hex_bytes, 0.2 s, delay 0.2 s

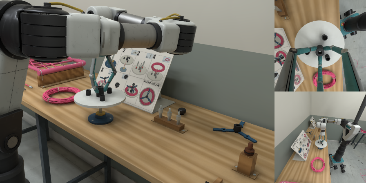R -147 385 1045, -1 100 -1, -99 -1 -13, 25, tips 0 -20 199, 16 9 199, -17 9 199. Camera 522, 1 35 94, 100 -2 0

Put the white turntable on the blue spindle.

8097FF8E2800800800F14800800800800800800800800800
